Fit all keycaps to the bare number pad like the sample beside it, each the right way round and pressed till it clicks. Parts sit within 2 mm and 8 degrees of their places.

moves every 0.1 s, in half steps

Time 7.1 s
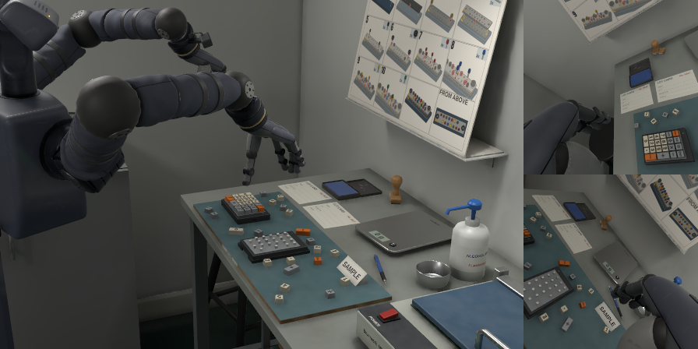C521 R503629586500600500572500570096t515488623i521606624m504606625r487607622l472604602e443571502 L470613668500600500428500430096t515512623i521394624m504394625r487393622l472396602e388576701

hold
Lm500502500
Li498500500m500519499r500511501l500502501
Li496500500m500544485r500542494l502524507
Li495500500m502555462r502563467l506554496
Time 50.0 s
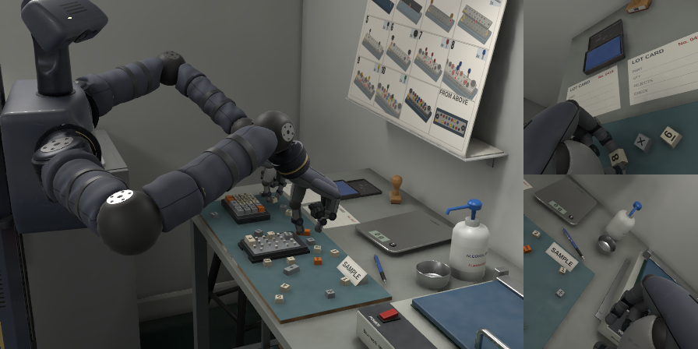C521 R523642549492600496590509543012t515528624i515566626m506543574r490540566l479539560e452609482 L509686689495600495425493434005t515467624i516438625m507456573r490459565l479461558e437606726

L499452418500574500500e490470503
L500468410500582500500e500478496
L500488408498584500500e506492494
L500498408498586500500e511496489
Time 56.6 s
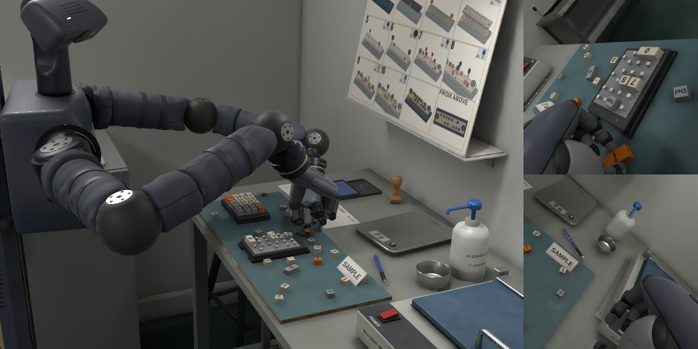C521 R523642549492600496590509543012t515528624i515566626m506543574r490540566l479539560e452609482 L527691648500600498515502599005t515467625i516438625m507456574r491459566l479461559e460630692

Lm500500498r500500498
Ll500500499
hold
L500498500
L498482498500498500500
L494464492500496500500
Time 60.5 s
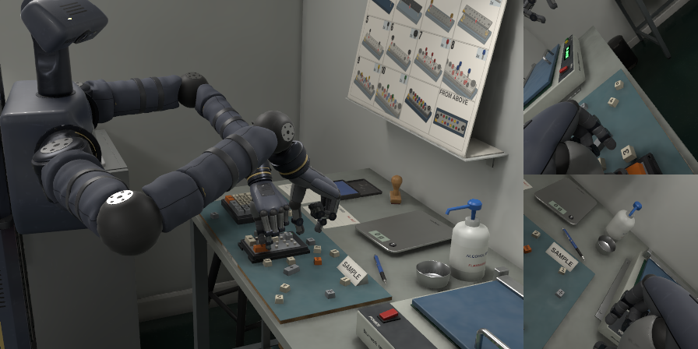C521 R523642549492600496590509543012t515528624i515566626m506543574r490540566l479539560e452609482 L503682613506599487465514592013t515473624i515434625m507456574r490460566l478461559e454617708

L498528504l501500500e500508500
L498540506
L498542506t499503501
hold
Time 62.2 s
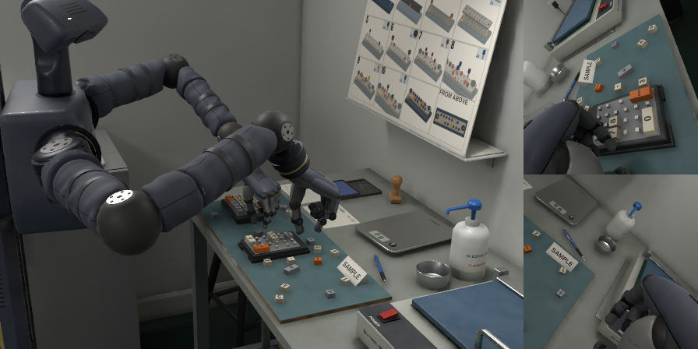C521 R523642549492600496590509543012t515528624i515566626m506543574r490540566l479539560e452609482 L499684644503600497428504569012t515472624i515435625m507456574r490460566l479461559e439608724

L497524524504488504500
hold
hold
hold
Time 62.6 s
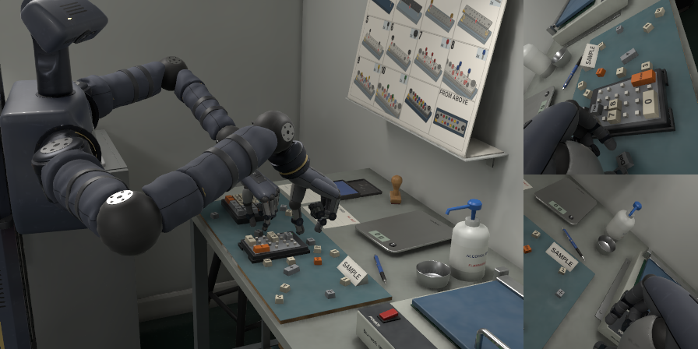C521 R523642549492600497590509543012t515528624i515566626m506543574r490540566l479539560e452609482 L499687647501600499424502565011t515472624i515435625m507456574r490460566l479461559e438610725

L500514500
L500528500500498500500t500496500i500504500e508512494
L500524500t500495500i500505500
Lt500495500i501505500
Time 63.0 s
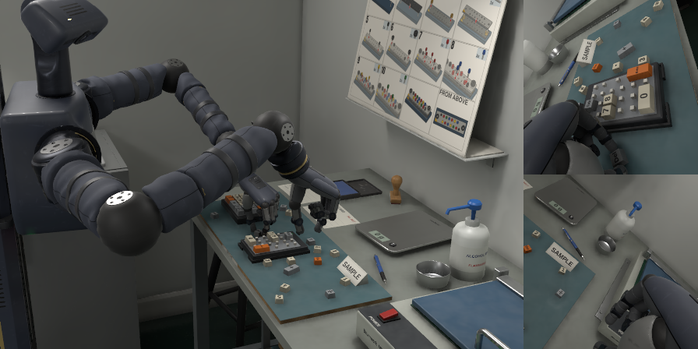C521 R523642549492600496590509543012t515528624i515566626m506543574r490540566l479539560e452609482 L499691647501600499424501564007t515469625i515437626m507456574r490460566l479461559e439612724

Lt500495500i501505500
L498500500t500499499i500502499
Lm500500499r500500499
L500502500i500501499l500500499
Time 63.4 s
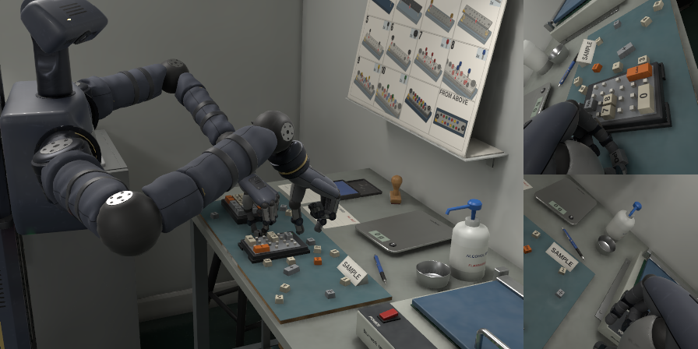C521 R523642549492600496590509543012t515528624i515566626m506543574r490540566l479539560e452609482 L499691647501600499424501564005t515468624i515439625m507456574r490460566l479461559e439612724

hold
Lm500500499r500500499
L500496500
L502482498
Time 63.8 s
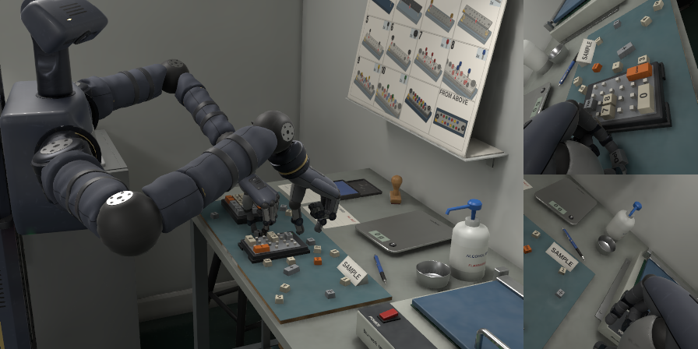C521 R523642549492600496590509543012t515528624i515566626m506543574r490540566l479539560e452609482 L499691647501600499424501564006t515468624i516439625m507456573r490460565l479461558e439612724

L506464494500504500500
L521454479500514500500
L542452459500526500500
L561468442500536502500
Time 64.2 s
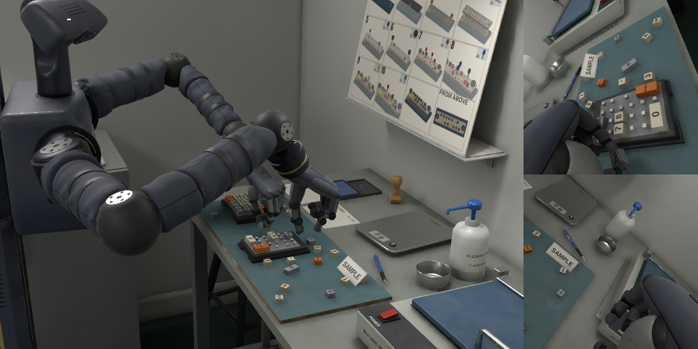C521 R523641549492600496590509543012t515528624i515566626m506543574r490540566l479539560e452609482 L502683644501600499428501570006t515468624i516439625m507456573r490460565l479461558e442606721

L568488432500542502500
L566500432498542502500
L558502440498538502500
L543508457498530500500
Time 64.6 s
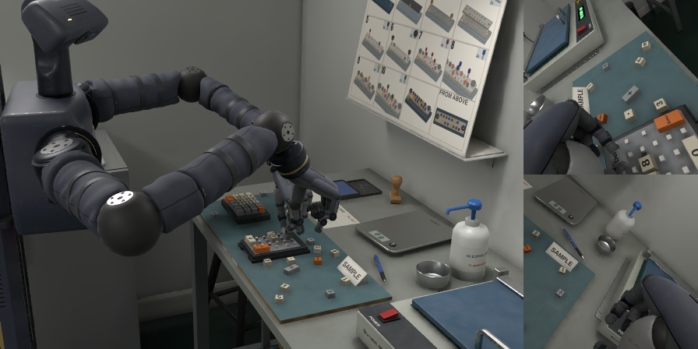C521 R523642549492600496590509543012t515528624i515566626m506543574r490540566l479539560e452609482 L517681628498600499454500589006t515468624i516439625m507456573r490460565l479461558e455615706

L526516472500518500500
L511512487500508500500
Lt501498500
L500500502500500498500
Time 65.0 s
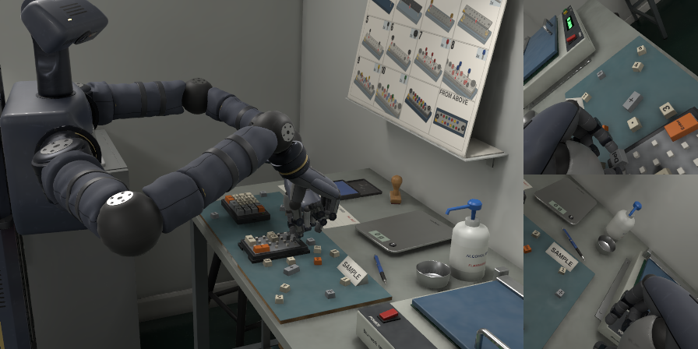C521 R523642549492600496590509543012t515528624i515566626m506543574r490540566l479539560e452609482 L521683624498600499462501593006t515468624i516439625m507456573r490460565l479461558e458619700

hold
L500502500
L500506500t500499500
L500510500502498500500
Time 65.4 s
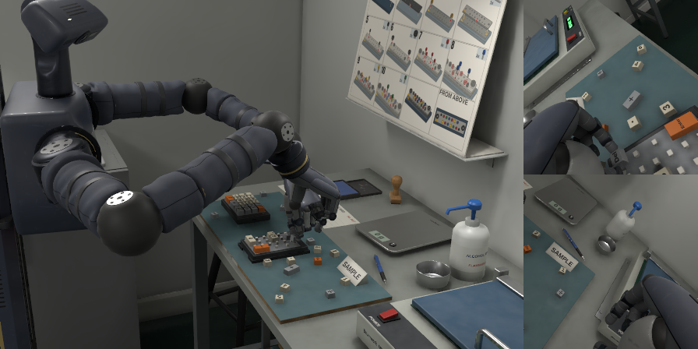C521 R523642549492600496590509543012t515528624i515566626m506543574r490540566l479539560e452609482 L521683624499600499462501593005t516468624i516439625m507456573r490460565l479461558e458620701

L500510500i500501500e500494498
L500506500t500501500i500499500
Lt500502500i500498500
Lt500504500i500496500
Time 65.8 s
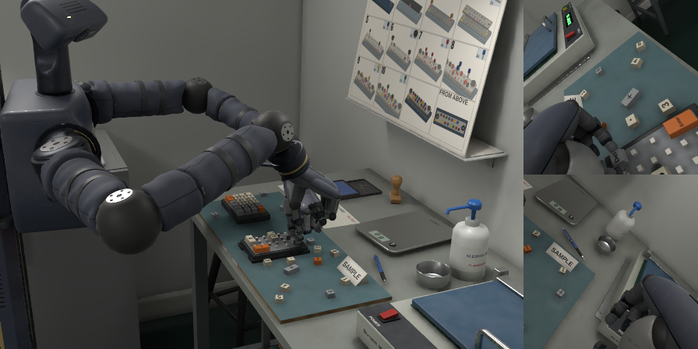C521 R523642549492600496590509543012t515528624i515566626m506543574r490540566l479539560e452608482 L521685624499600499461500592007t516469624i516438625m507456573r490460565l479461558e458619700

Lt500504500i500496500
Lt500504500
Lt500503500
hold
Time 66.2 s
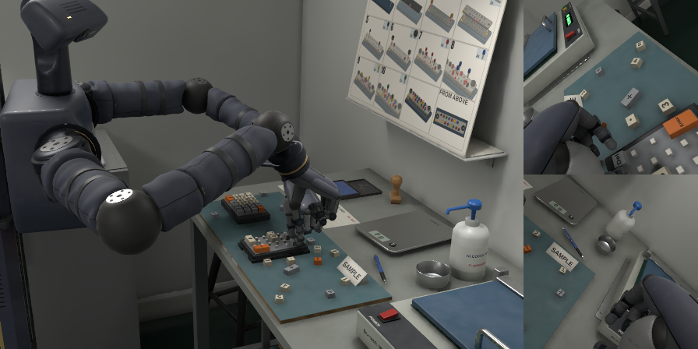C521 R523642549492600496590509543012t515528624i515566626m506543574r490540566l479539560e452608482 L521685624499600500461500592013t515473624i516435625m507456573r490460565l479461558e458619700

L500498500
L502486498496500496500i500499500m500500501r500500501l500500501
L504476494490500495500
L505480486485500491500i499499500
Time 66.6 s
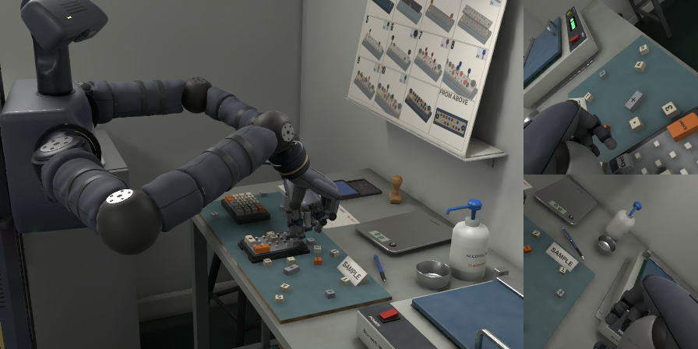C521 R523642549492600497590509543012t515528624i515566626m506543574r490540566l479539560e452608482 L522683624500600497461502592014t515474624i516434625m507456573r490460565l478461559e457619701

L507492480483500491500
L507502486488500493500
L504508494494500496500
L500514498
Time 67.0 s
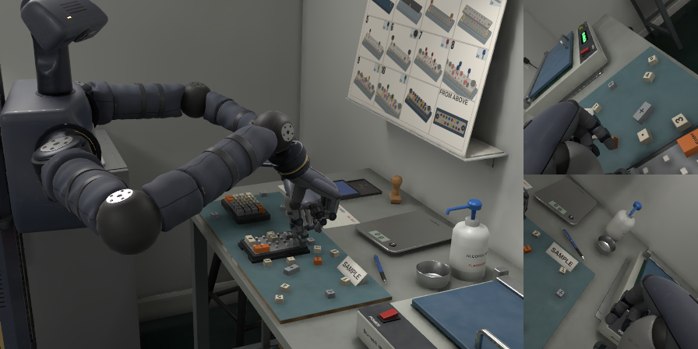C521 R523642549492600496590509543012t515528624i515566626m506543574r490540566l479539560e452608482 L523682621506599488462513591014t515474624i515433625m507456574r490460566l478461559e456623702

L498522502
L498530506t499500500
L498542506
L498542504
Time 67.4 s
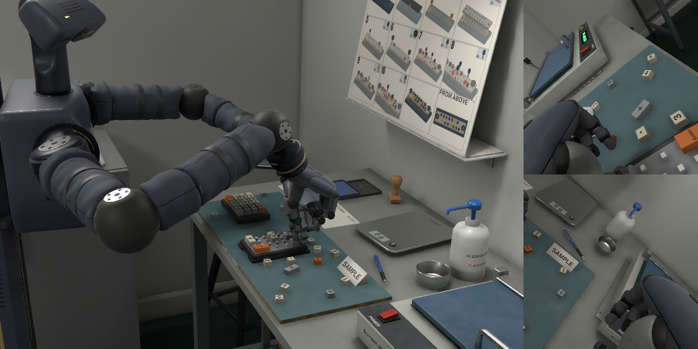C521 R522641549492600496590508543012t515528624i515566626m506543574r490540566l479539560e452608482 L523683621507599487461514591011t516471623i515433625m507456574r490460566l478461559e456624703

Lt498503502
Lt498505502
Lt498506503
L500534498t497507503
L500516498t497508503e498502502
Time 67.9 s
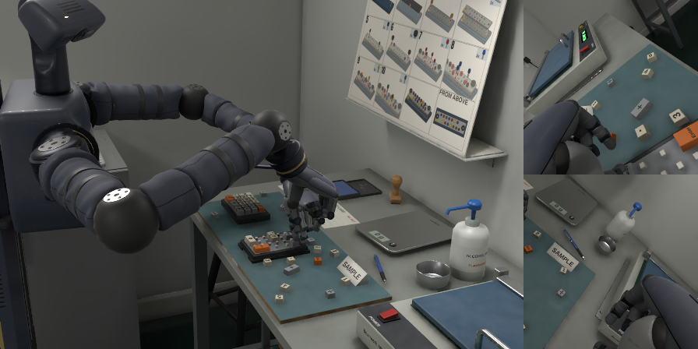C521 R522641549492600496590508543012t515528624i515566626m506543574r490540566l479539560e452608482 L523683622507599488461514591009t516469623i515433625m507456574r490460566l478461559e456624703

L504498500t498506502e500492502
L524490499502494502500t499502500i500502500e511486485
L548492497506488504500t499501500i500501500e520486463
L576504493510482505500e532496430
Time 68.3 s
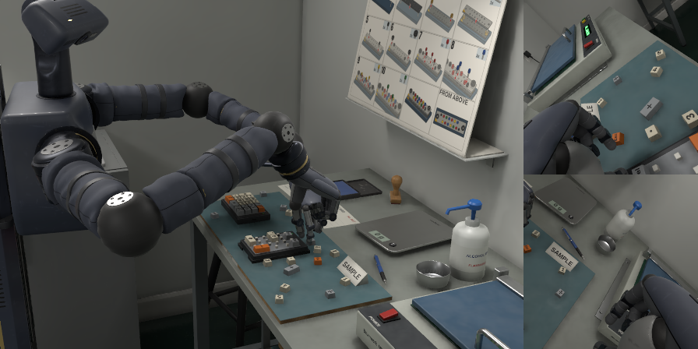C521 R523642549492600496590509543012t515528624i515566626m506543574r490540566l479539560e452609482 L526682621505599490459511590013t515473625i515434625m507456574r490460566l478461559e459622699

L592520490512478505500e536506406
L576528491510480505500t500499500
L550522495508488503500
L522512499504494500500
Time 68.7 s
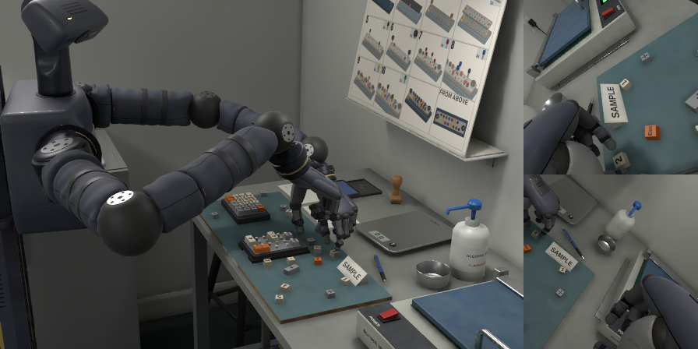C521 R523642548492600497590509543012t515528624i515566626m506543574r490540566l479539560e452609482 L543686620501600498446502584012t515472625i515434625m507456574r490460566l478461559e465624681

hold
L500500502
hold
L500504500
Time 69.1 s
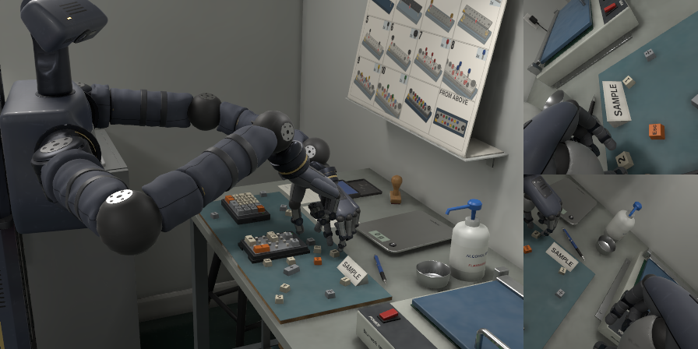C521 R523642549492600496590509543012t515528624i515566626m506543574r490540566l479539560e452608482 L544687620502600499445502584011t515472625i515434625m507456574r490460566l478461559e465624680

L500514500
L502524500t500495500i500504500
L502520500t500494500
L500510500t500494500i500505500
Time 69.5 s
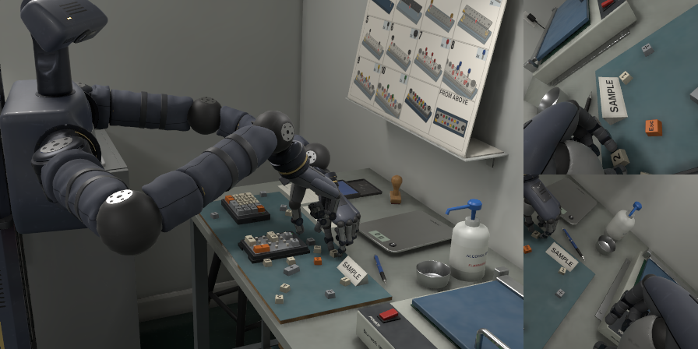C521 R523642549492600496590509543012t515528624i515566626m506543574r490540566l479539560e452609482 L544691620502600499445502584006t515468625i515437625m507456574r490460566l478461559e465627679

Lt500494500i500505500
Lt500498499i500501500
L500502500i500501499
Lm499501499r500500499l501500499
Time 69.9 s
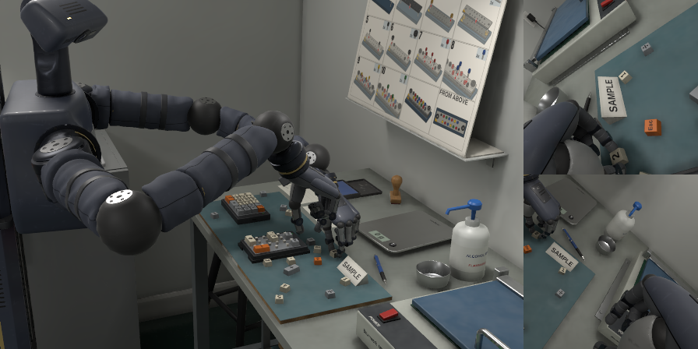C521 R523642549492600496590509543012t515528624i515566626m506543574r490540566l479539560e452608482 L544691620502600499445502584004t515466625i515438626m507456574r490460566l478461559e465627679

hold
hold
L488482503500502500500
L474464504500504500500
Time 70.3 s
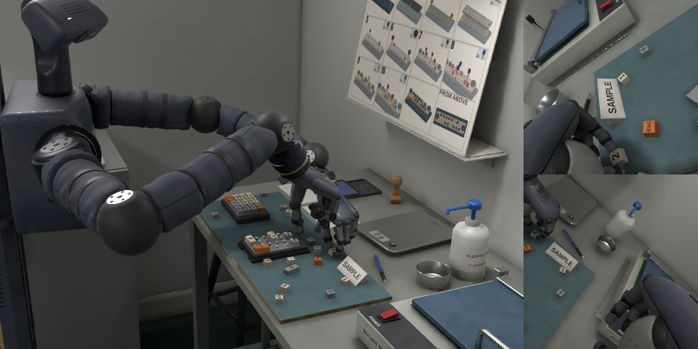C521 R523642549492600497590509543012t515528624i515566626m506543574r490540566l479539560e452609482 L543688620502600499446502584004t515467624i515438625m506457573r490460565l479461558e465626680

L441450512500508502500e482448571
L403452516500512502500
L379468521500514502500
Re500502500 L371488520498514504500e456464591
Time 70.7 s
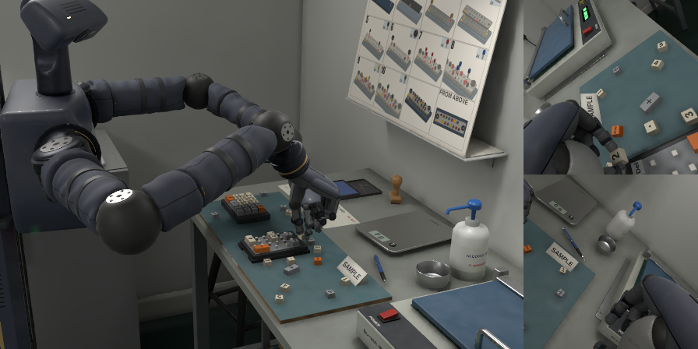C521 R523642549492600497590509543012t515528624i515566626m506543574r490540566l479539560e452608482 L522680623501600499454502589004t515467624i515438625m506457573r490460565l479461558e459615698

L377498520498514504500
L391502517500512504500
L419508513500510504500
L450514507
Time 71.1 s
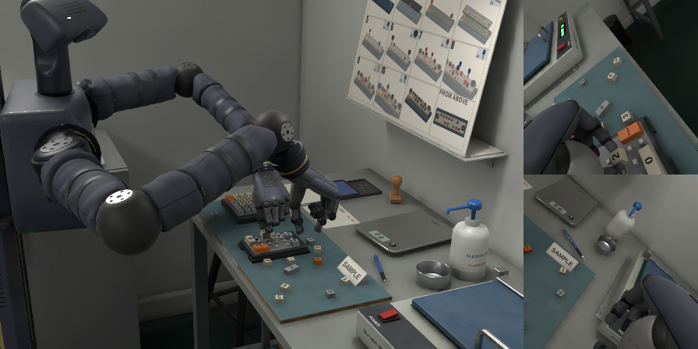C521 R523642549492600497590509543012t515528624i515566626m506543574r490540566l479539560e452608482 L502681627500600499461501592004t515467624i515438625m506457573r490460565l479461558e451611712

L476514503
hold
hold
L500500500500502500500
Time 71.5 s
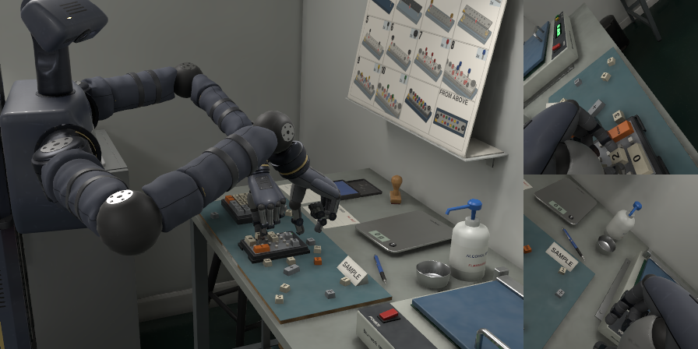C521 R523642549492600496590509543012t515528624i515566626m506543574r490540566l479539560e452608482 L500683627499600499461501592004t515467624i515438625m506457573r490460565l479461558e450612713

hold
hold
L500506500500496500500e504492494
L500510500t501499500
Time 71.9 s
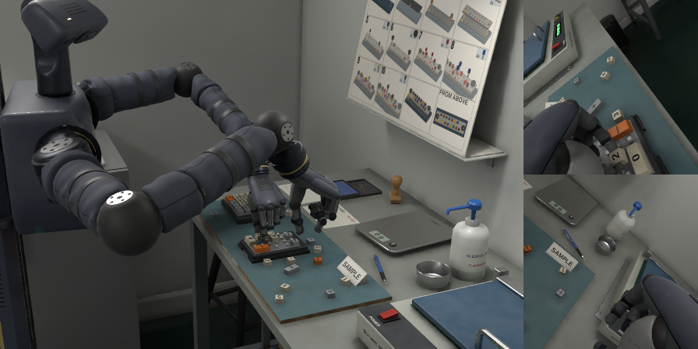C521 R523642549492600496590509543012t515528624i515566626m506543574r490540566l479539560e452609482 L500684627499600499460501592004t515467624i515438625m506457573r490460565l479461558e450611713

L500508498500496500500i500501500
L500506500t500501500i500499500
Lt500502500i500497500
L500500500t500504500i500496500
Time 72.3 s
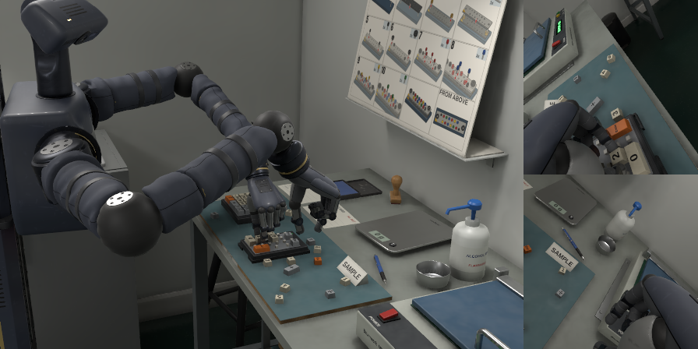C521 R523642549492600496590509543012t515528624i515566626m506543574r490540566l479539560e452609482 L500685627499600499459501591006t515468624i516437625m506457573r490460565l479461558e450611712

Lt500505500i500495500
Li500498500
Lt499503500
Lt500502500m500500501r500500501l500500501
L500498500i499499500
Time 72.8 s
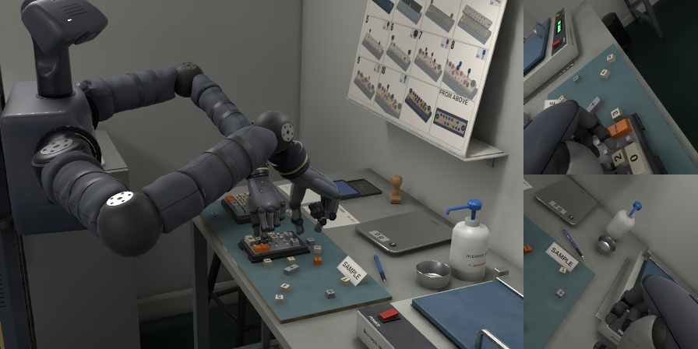C521 R523642549492600496590509543012t515528624i515566626m506543574r490540566l479539560e452609482 L500685627499600499459501591012t515473624i516434625m506457573r490460565l479461558e450611712

L502486498496500496500
L504476494492500493500
L505480486487500491500
L507492482483500491500m500500501
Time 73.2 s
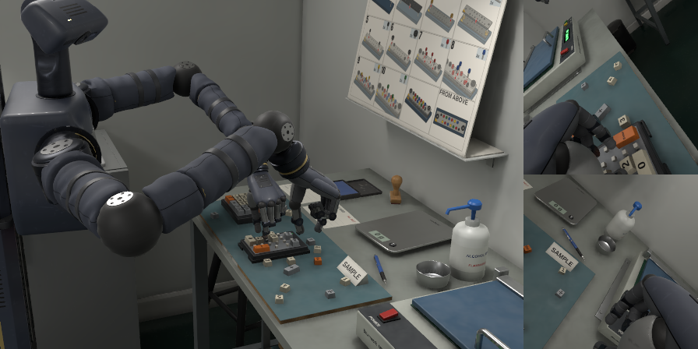C521 R523642549492600496590509543012t515528624i515566626m506543574r490540566l479539560e452609482 L501681625503600493459508591014t515474624i515433625m506457574r490460566l479461559e449611714

L505502484488500493500
L503508492
L500516498
L498522502
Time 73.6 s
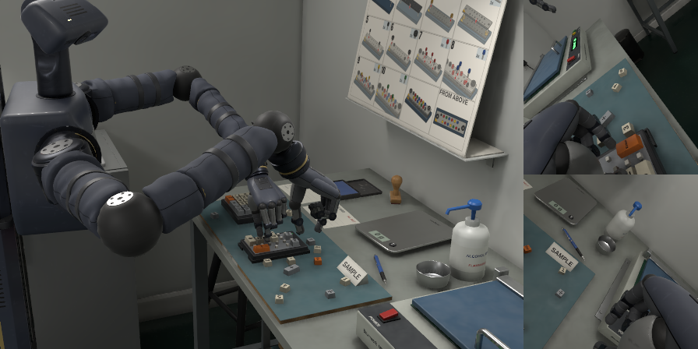C521 R523642549492600496590509543012t515528624i515566626m506543574r490540566l479539560e452609482 L502682623506599488459514590014t515474624i515433625m506457574r490460566l479461559e449614714

L498530506
L498540508
L498540506
Lt499507502
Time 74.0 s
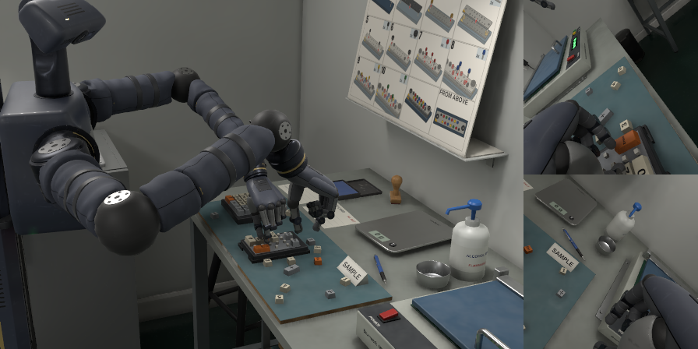C521 R522641549492600496590508543012t515528624i515566626m506543574r490540566l479539560e452609482 L502683623507599487459514590008t516468622i515433625m506457574r490460566l479461559e449616715

Lt499509503
Lt499510503
L500532502t498511504
L500514502t498513504e500504500
